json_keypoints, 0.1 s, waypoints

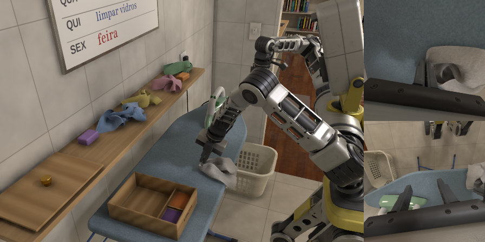R 320 -261 1112, 0 0 -100, -11 99 0, 58. L 485 10 920, 33 -2 -95, -94 9 -33, 2. Base. Camera 236 941 1653, 30 -81 -50, -94 -33 -2
{"right": {"points": [319.9, -261.6, 1231.8, 324.4, -299.6, 1111.6, 315.7, -222.5, 1111.9]}, "left": {"points": [445.5, 12.9, 1033.9, 474.0, 11.2, 916.8, 495.0, 9.2, 924.1]}, "base": [0.0, 0.0, 0.000]}

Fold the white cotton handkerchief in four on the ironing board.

{"right": {"points": [320.5, -261.2, 1231.5, 325.0, -299.2, 1111.3, 316.2, -222.1, 1111.6]}, "left": {"points": [454.6, 11.9, 1031.0, 487.0, 10.7, 914.8, 509.8, 8.4, 923.8]}}
